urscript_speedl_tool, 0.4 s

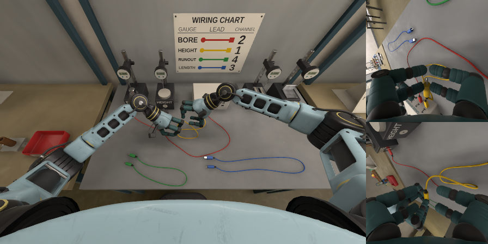R 10 501 337, -68 73 -4, 71 64 -30, 29, tips 19 -22 109, 19 23 109, -19 22 109, -19 -23 110. L -19 530 278, 67 72 -21, -68 70 22, 2, tips 19 11 106, 19 -8 104, -19 -12 106, -19 12 106. Base. Head 0 57. Camera 618, 0 84 54, 100 0 0

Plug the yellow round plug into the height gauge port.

speedl(in_tool([-0.001, -0.001, -0.001, 0.06, -0.05, -0.07]), a=5) # right
rq_move(189) # right
set_thumb([0.000, 0.000, 0.000]) # right
set_index([0.000, 0.000, 0.000]) # right
set_middle([0.000, 0.000, 0.000]) # right
set_ring([0.000, 0.000, 0.000]) # right
speedl(in_tool([0.000, 0.000, 0.000, 0.00, 0.00, 0.00]), a=5) # left
rq_move(250) # left
set_thumb([0.000, 0.000, 0.000]) # left
set_index([0.000, 0.000, 0.000]) # left
set_middle([0.000, 0.000, 0.000]) # left
set_ring([0.000, 0.000, 0.000]) # left
set_base([0.000, 0.000, 0.000])
set_head([0.00, 0.00])
